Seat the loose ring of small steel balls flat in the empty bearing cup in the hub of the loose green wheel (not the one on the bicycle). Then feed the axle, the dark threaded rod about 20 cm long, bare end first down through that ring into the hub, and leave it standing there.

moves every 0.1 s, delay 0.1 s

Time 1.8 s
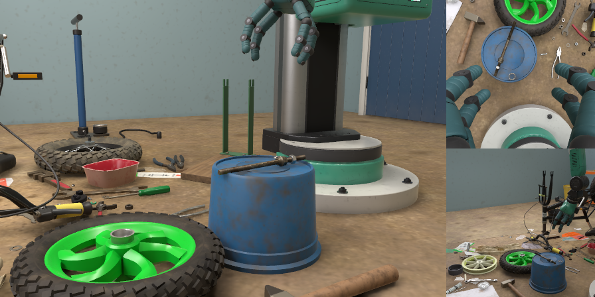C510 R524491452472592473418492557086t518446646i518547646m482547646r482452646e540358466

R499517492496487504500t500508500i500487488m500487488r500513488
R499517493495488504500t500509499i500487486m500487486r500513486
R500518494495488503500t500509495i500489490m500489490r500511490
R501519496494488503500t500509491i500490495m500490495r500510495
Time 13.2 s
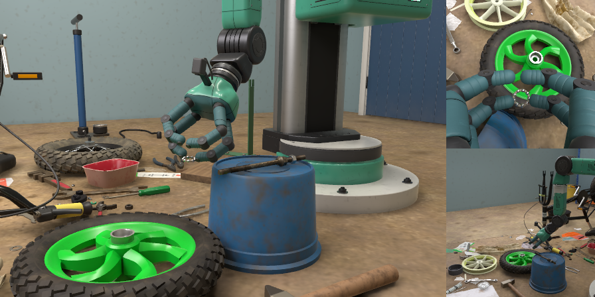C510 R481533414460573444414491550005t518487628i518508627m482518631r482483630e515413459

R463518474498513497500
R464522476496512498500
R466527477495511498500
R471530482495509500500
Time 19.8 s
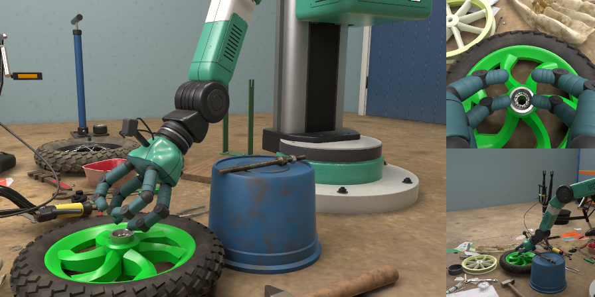C510 R460553398450568447427500569024t518480631i518520630m482521631r482480630e518444460

hold
R500499500
hold
hold
R503491502502499499500t500502499i500498499m500498499r500502499
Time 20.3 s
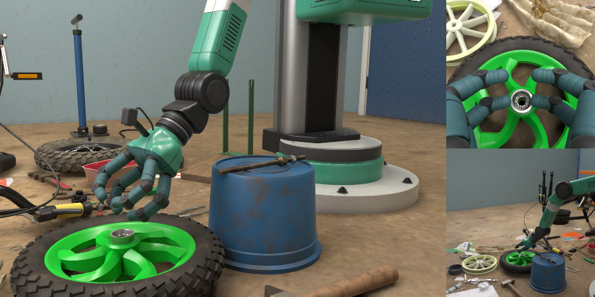C510 R460550398450568447427500569024t518480631i518520630m482520631r482480630e517442460

R507480505504497499500t500504498i500495498m500494498r500505498
R514466509509492502500t500501499i500498499m500498499r500502499
R521461515514487506500t500502499i500496499m500496499r500504499
R525461518518481511500t500499501i500500501m500500501r500500501
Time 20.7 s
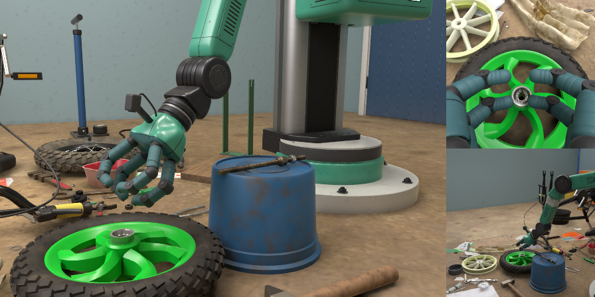C510 R464542401452572449423493563019t518482629i518517629m482516629r482483629e516426457

R527467520521476515500t500500501i500501501m500502501r500499501
R526475519523473517500
R525480518523472518500
R524485517523472518500i500501501r500499501
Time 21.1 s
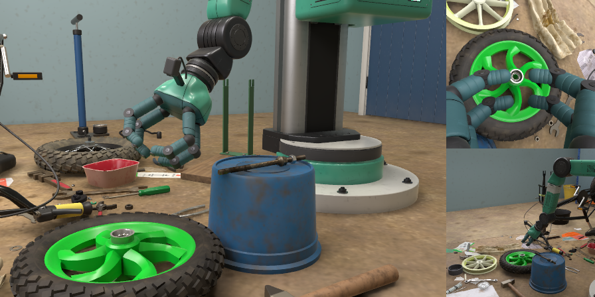C510 R474529409453575454412463530019t518482630i518517630m482517630r482483630e519409455

R523488516523472518500
R523490515523472518500
R522491514523472518500
R523492513523471518500
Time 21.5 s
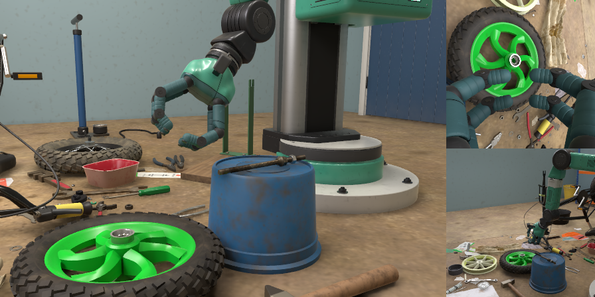C510 R483525416450576459422440482020t518482630i518518631m482518630r482482631e523402453

R523494512523471518500
R523496511524471517500
R524498510524471517500
R524499510524471517500
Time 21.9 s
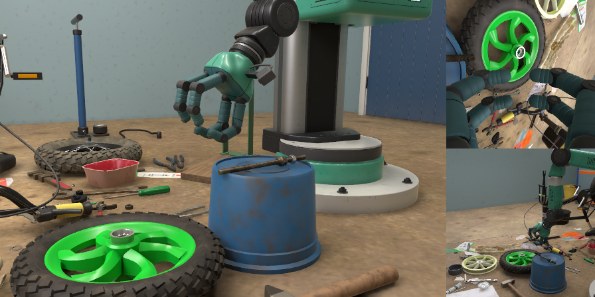C510 R491522420447576462454437437020t518482630i518518631m482518630r482482631e529399449

R524501510524471517500
R524503508524472516500
R526505508524472515500
R527507509524471515500
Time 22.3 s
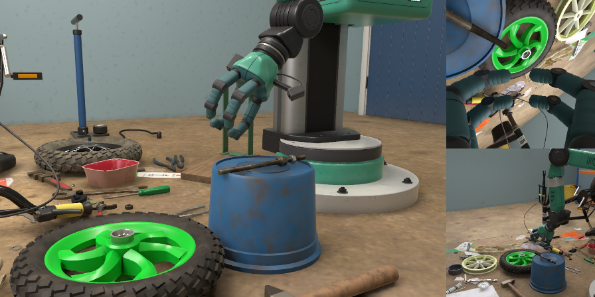C510 R501523424444575465497456410020t518482630i518518631m482518630r482482631e537400445

R528510509524471515500
R529515509523473513500
R529518509521476511500
R522517508514484506500
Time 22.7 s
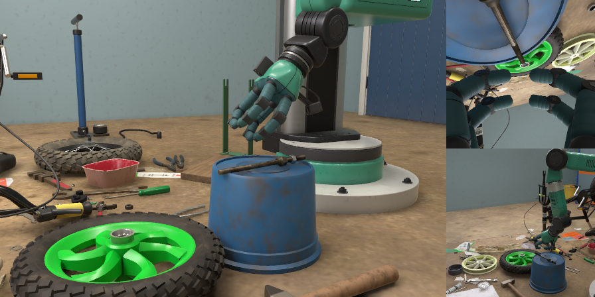C510 R512527428443575467539489408020t518482630i518518631m482518630r482482631e546406440

R514515506508492502500
R507509503
hold
hold
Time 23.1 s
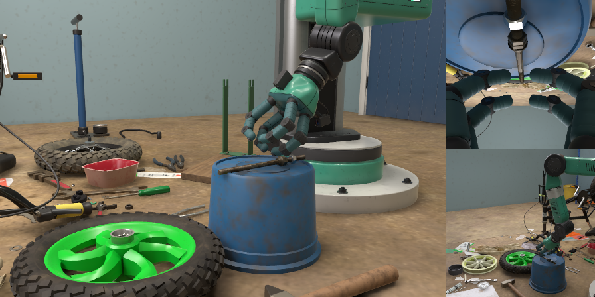C510 R517532430443576469549500413020t518482630i518518631m482518630r482482631e549410438

hold
R500501500
R500503500500499500500
R500506500
R499506500
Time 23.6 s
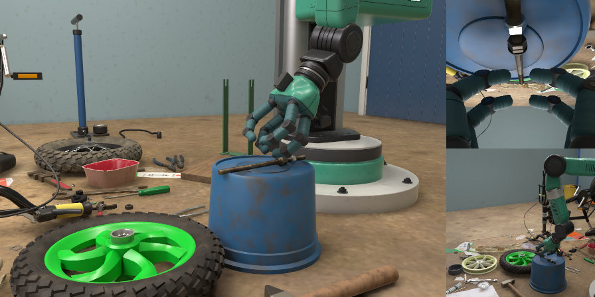C510 R517533430444576468549500413020t518482630i518518631m482518630r482482631e548411438

R499506500500499500500
R499506500
R500507500500499500500
R500506499
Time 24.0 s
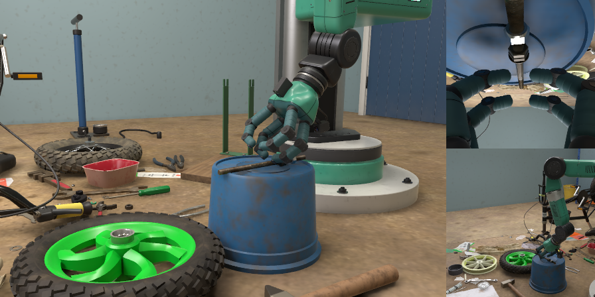C510 R517536430444576468550500414020t518482630i518518631m482518630r482482631e548414438

R500506500
R500506500
R500507500
R500506500
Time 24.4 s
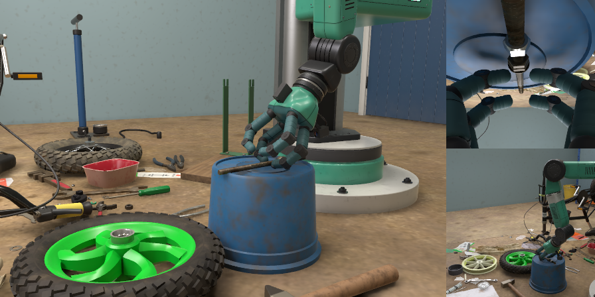C510 R517538430444576467550500414020t518482630i518518631m482518630r482482631e548416438

R500505500
R500500501
hold
hold
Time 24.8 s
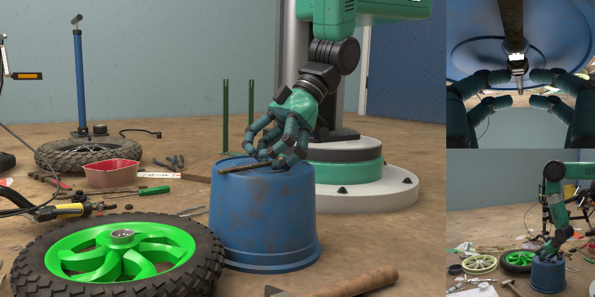C510 R517538430444576467550500414020t518482630i518518630m482518630r482482631e547416438

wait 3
Rt500505500i500495500m500495500r500505499
Rr500505500
Ri500495500r500505500
Rt500503500i500495500m500495500r500505500
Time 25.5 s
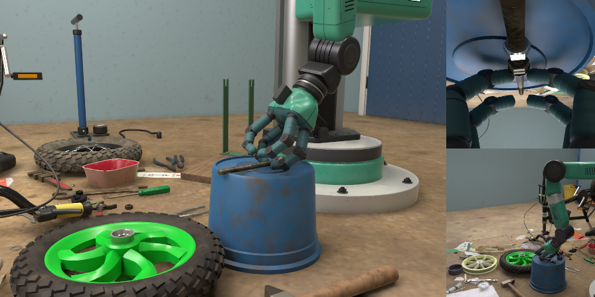C510 R517538430444576467550500414011t518487630i518514630m482514630r482486631e547416438

Rt500503500i500495500m500495500r500505500
Ri500495500r500505500
Rt500498500i500501500m500495500r500505500
Ri500501500m500495500r500505500
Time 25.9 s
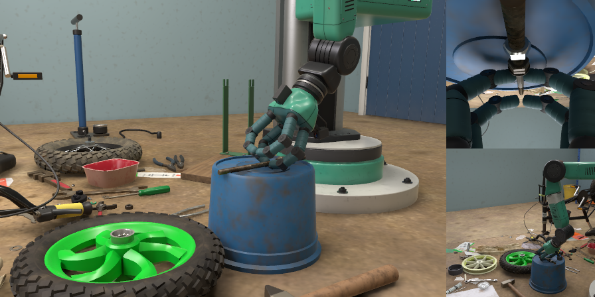C510 R517538430444576467550500414007t518488631i518510631m482509630r482492631e548416438

Rr500504500
Rt500505498i500492496m500495496r500506496
Rt500509496i500487493m500490492r500511492
Rt500507498i500491496m500493495r500507495
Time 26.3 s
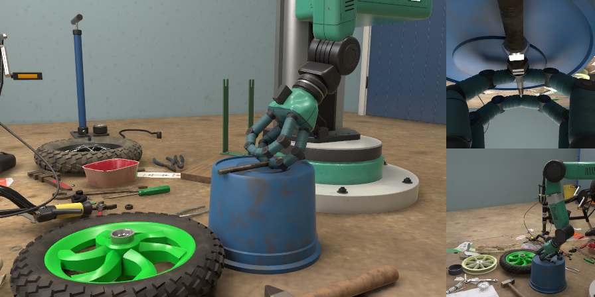C510 R517538430444576467550500414004t518489630i518509630m482506629r482494630e547416438

Rt500506498r500507496
Ri500492496
R500499499i500491496
R500498499t500505497
R500498500
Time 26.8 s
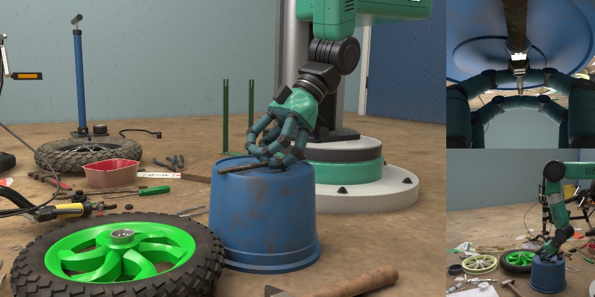C510 R517538430444576467550500414004t518489630i518509631m482506629r482495630e548416438

R500497500
R500497500
R500497500
R500497501
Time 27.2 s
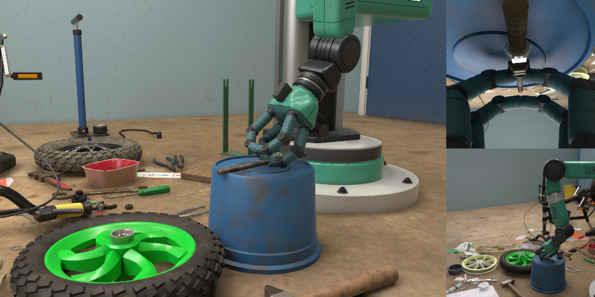C510 R517537430444576467550500414004t518489630i518509631m482506629r482495630e548415438

R500497500
R500496500
R500495500t500506496i500489494m500492496r500509495
R500492500t500508495i500487492m500490494r500510493
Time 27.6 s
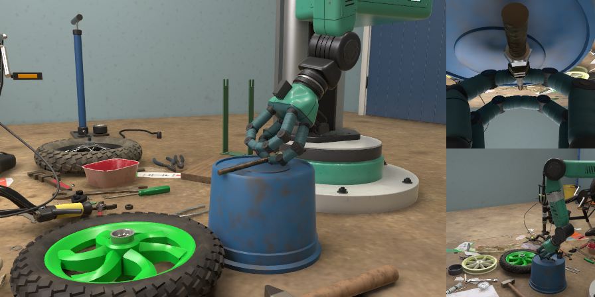C510 R517536430444576467550500414004t518489630i518509631m482506629r482495630e548413438

R500489500t500509494i500486491m500488493r500512492
R500490500t500510494i500484490m500487492r500514491
Rt500511493i500483489m500486491r500515490
Ri500482488m500485490r500516489
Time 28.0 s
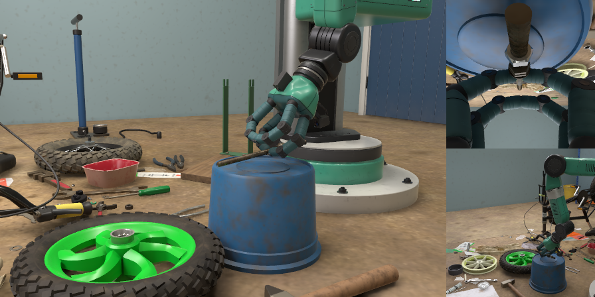C510 R517532430444576467550500414004t518489630i518509631m482505629r482495629e548410438

R500499500
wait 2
R500500500
R499497500
R497493499499500501500
R492485497496503500500
R486478494492508498500
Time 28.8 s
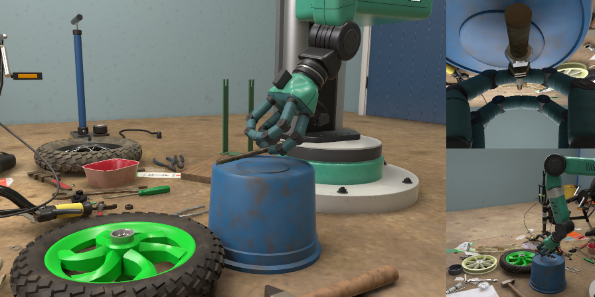C510 R516531430443576467550500414004t518489630i518509631m482506629r482495629e547408439

R479474493488514495500
R476477493484520491500
R476482494481523489500
R476487493479525488500
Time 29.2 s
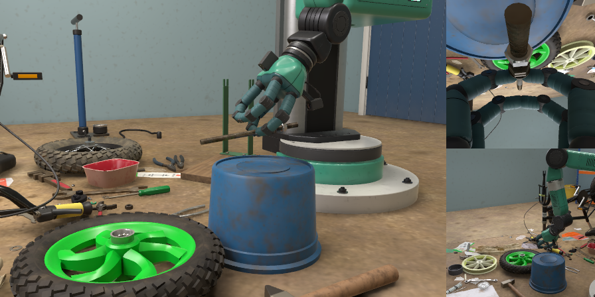C510 R508522427443575466530480407003t518489630i518509631m482506629r482495629e540399443

R478491494479525487500
R478493494479526486500
R479495494479525486500
R480498495479525486500
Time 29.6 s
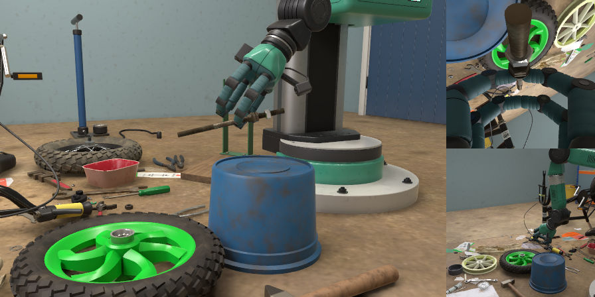C510 R500518425444575464492452412003t518489630i518509631m482506629r482495629e534395448

R481500495479525486500
R482500494480525486500
R482502493480525485500
R482502493480525485500
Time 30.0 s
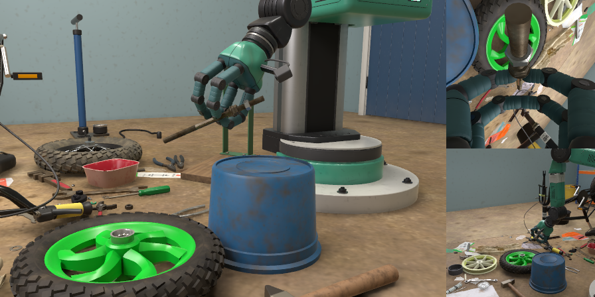C510 R492518422446575462455437437003t518489630i518509631m482506629r482495629e528395451

R482504492480525484500
R483504492481525485500
R483505491481525485500
R483506490480525484500
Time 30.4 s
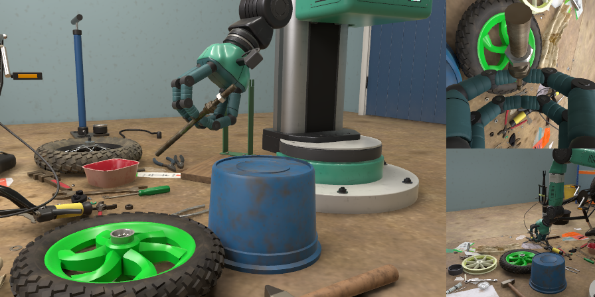C510 R485520419449576460426438475003t518489630i518509631m482506629r482495629e524398454

R482507489480525484500
R482508489481526484500
R482509488481525484500
R482509487481525484500
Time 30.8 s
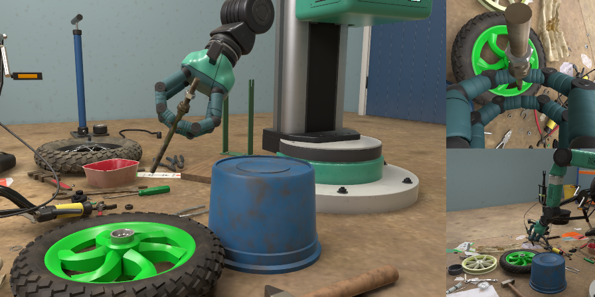C510 R479523414452577458413455518003t518489630i518509631m482506629r482495629e520402455

R481512486481525484500
R479513485481525485500
R478517485482522487500
R478519485484518489500
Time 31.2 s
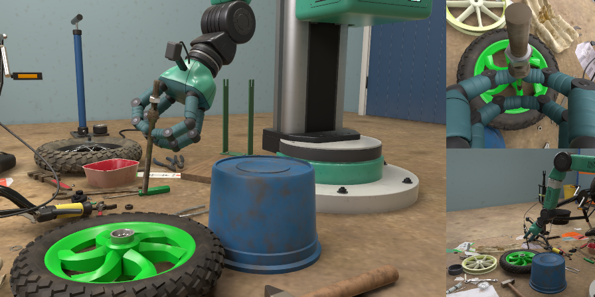C510 R471528408453576454418483555003t518489630i518509631m482506629r482495629e517411457

R482519489489512493500
R488515493494507498500
R494510496
R498504498499500501500
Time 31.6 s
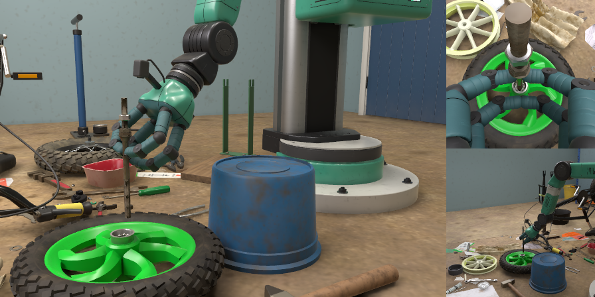C510 R465535404452573452427497568003t518489630i518509631m482506629r482495629e516420457

R499501500499500500500
hold
hold
hold
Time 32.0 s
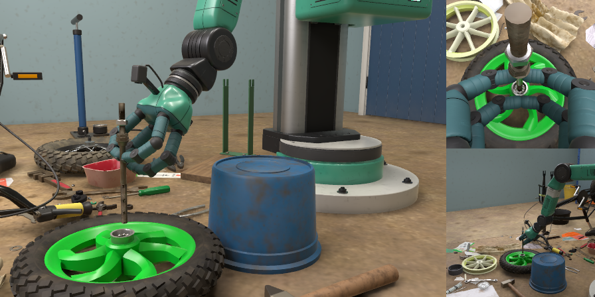C510 R464535404452573451427497568003t518489630i518509631m482506629r482495629e515421458

R500502500
R500504500501500500500
R500506500501500499500
R500505500501500499500
R500506501
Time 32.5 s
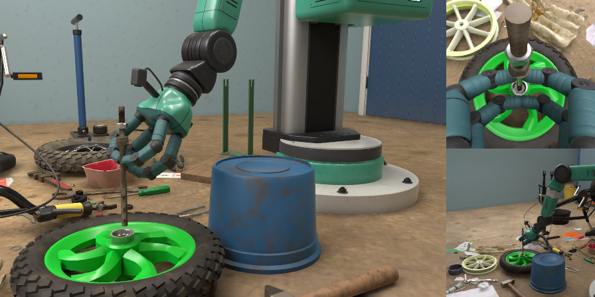C510 R464537404453574452427497568003t518489630i518509631m482506629r482495629e515422458

R500506500
R500506500
R500506500
R500506500
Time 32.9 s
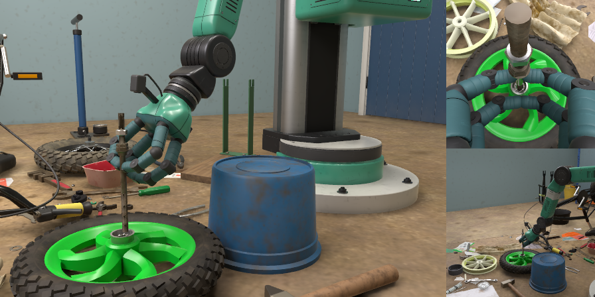C510 R464539404453574452427497568003t518489630i518509631m482506629r482495629e516425458

R500505500
R500504500
R500500501
hold
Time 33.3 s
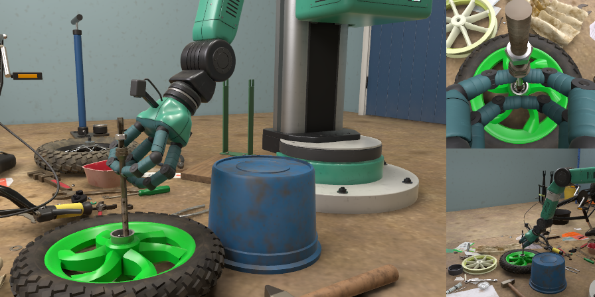C510 R464541404452574452427497568004t518489630i518509630m482506629r482495629e516426458

hold
hold
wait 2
R500498500
R500496499
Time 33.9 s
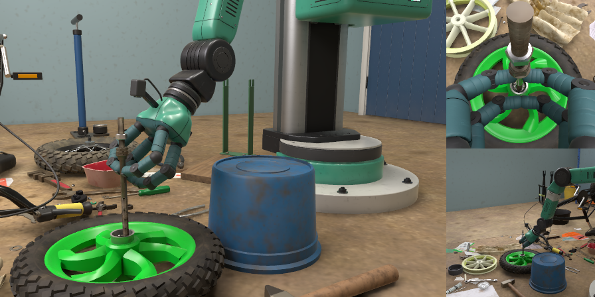C510 R464540404453574452427497568003t518489630i518509630m482506629r482495629e516426458

R498496497
R497497495
hold
R499499498
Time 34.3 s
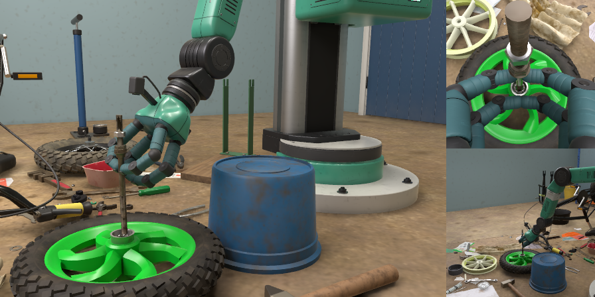C510 R463539403453574452427497568003t518489630i518509630m482506629r482495629e516425458

hold
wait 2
R500502500
R499504501
R500505501
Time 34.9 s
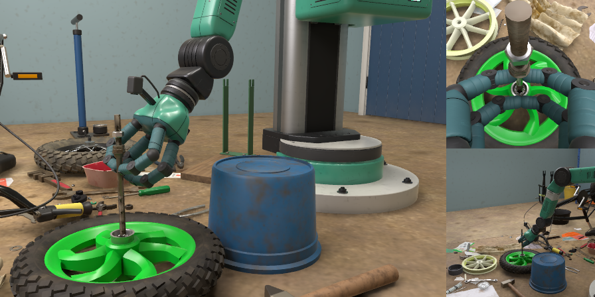C510 R463540403453574452427497568003t518489630i518509630m482506629r482495629e516426458

R500505500
R500506500
R500506500
R500506500
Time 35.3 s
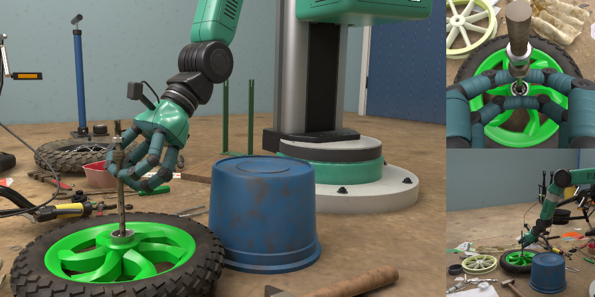C510 R463542403453574452427497568003t518489630i518509630m482506629r482495629e516429458

R500506500
R500506500
R500506500
R500506500
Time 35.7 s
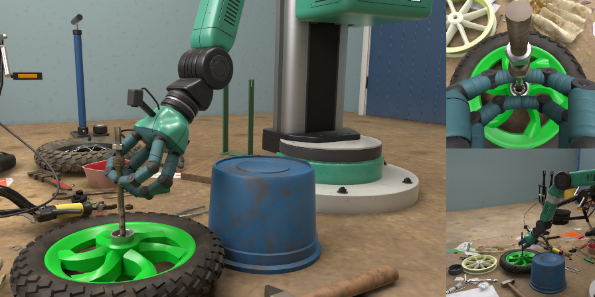C510 R463544403453574452427497568003t518489630i518509630m482506629r482495629e516431458

R500506500
R500505500
R500506500
R500506500
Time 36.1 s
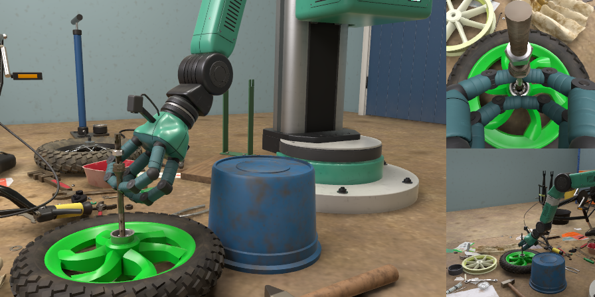C510 R463547403453574452427497568003t518489630i518509630m482506629r482495629e516434458

R500506500
R500505500
R500506501
R500506500
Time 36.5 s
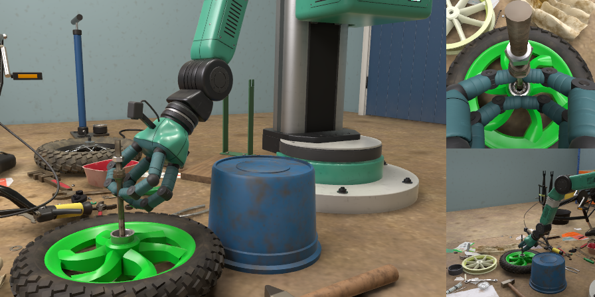C510 R463549403453574452427497568003t518489630i518509630m482506629r482495629e517436459

R500506500
R500506500
R500506500
R500506500
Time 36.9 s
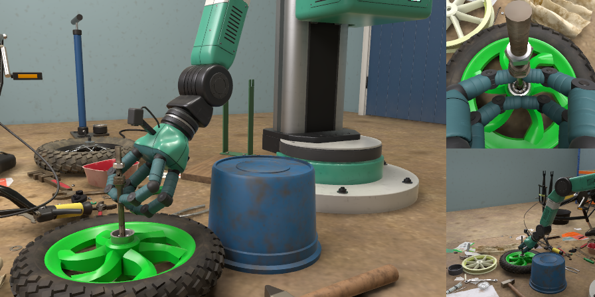C510 R463552403453574452427497568003t518489630i518509630m482506629r482495629e517439459

R500506500
R500506500
R500506500
R500505500
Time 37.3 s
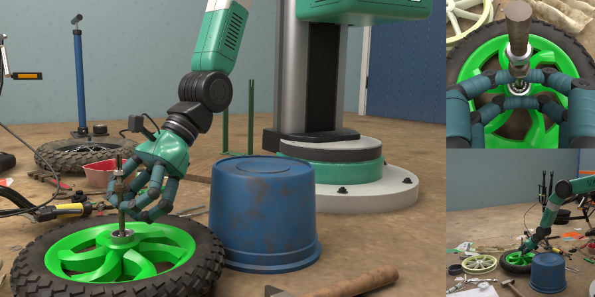C510 R463554403453574452427497568003t518489630i518509630m482506629r482495629e517442460

R501506500
R500506500
R500506500
R500506500
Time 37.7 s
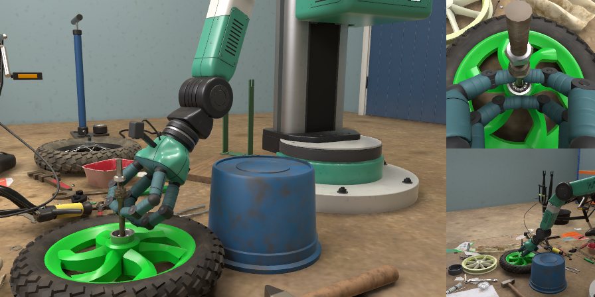C510 R463557403453574452427497568003t518489630i518509630m482506629r482495629e518445460

R501506501
R500506500
R500505500
R500506500
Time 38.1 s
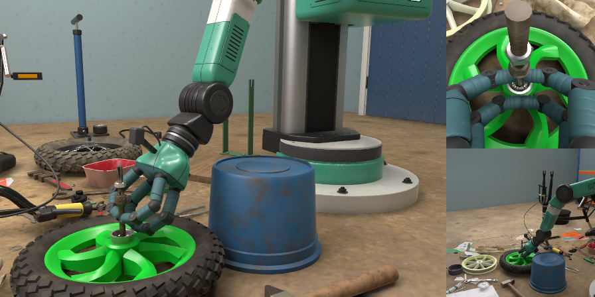C510 R463559403453574452427497568003t518489630i518509630m482506629r482495629e518448461

R500504500
R500500500
hold
hold
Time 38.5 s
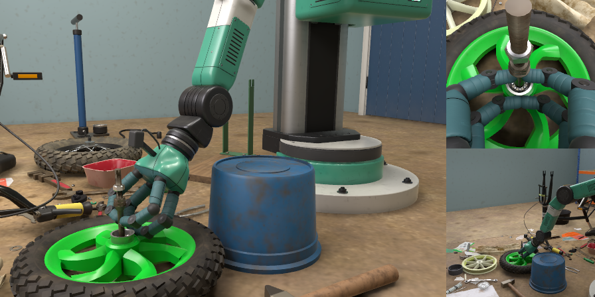C510 R463560403453574452427497568003t518489630i518509630m482506629r482495629e519448461

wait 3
Rr500515490
Rt500505497i500491495m500493496r500508496
Rt500499500i500499500m500499500r500501500
Rt500497500i500502500m500502500r500498500
Rt500496500i500504500m500504500r500496500
Rt500491500i500510500m500511500r500488500
Ri500510500
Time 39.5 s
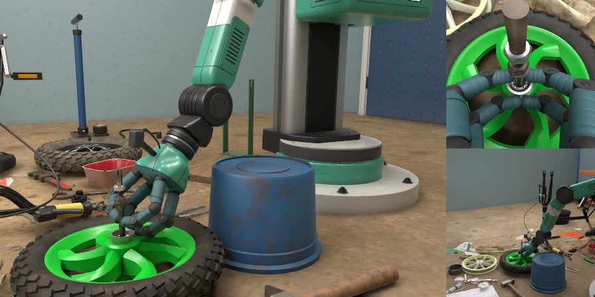C510 R463560403453574452427497568010t518485630i518512631m482509629r482492630e519448461

Rt500497500i500506500m500508501
Rm500504501r500496500
hold
Rt500501500
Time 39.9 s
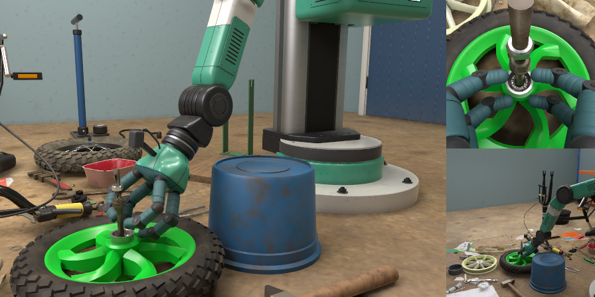C510 R463560403453574452427497568023t518481630i518519631m482518630r482482630e519448461

R501498502t500494500i500506500m500507500r500493500
R504496504t500494500
R507491507
R510487509
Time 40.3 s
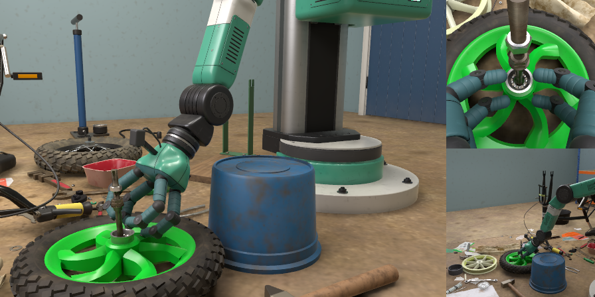C510 R464559404453574452427497568032t518476630i518524631m482524631r482476630e518445460

R513480513
R518476517
R521472520
R522471521
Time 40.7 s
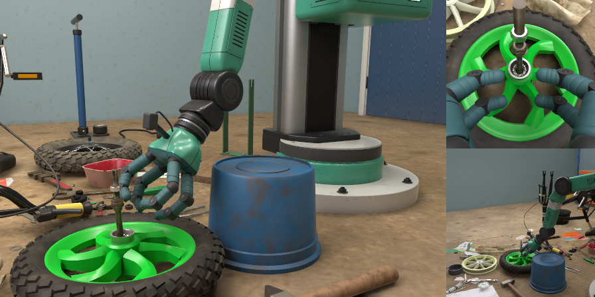C510 R470551409453574452427497568034t518475630i518525631m482525631r482475630e516431458

R521472521
R519475519
R513483513
R506492506
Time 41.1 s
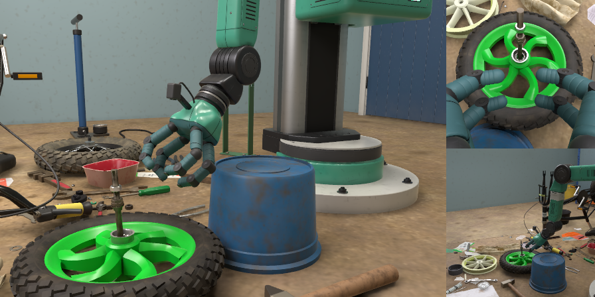C510 R477540417453574452427497568034t518475630i518525631m482525631r482475630e516419457

hold
hold
hold
hold
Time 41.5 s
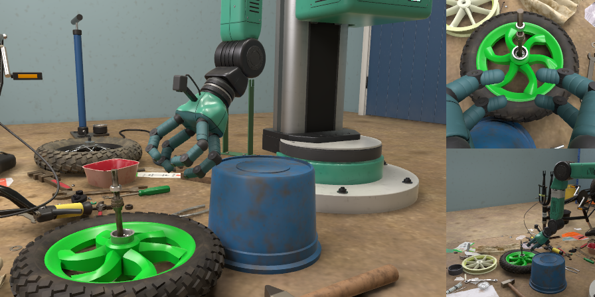C510 R478539418453574452427497568034t518475630i518525631m482525631r482475630e516418457

R500500500
hold
hold
hold
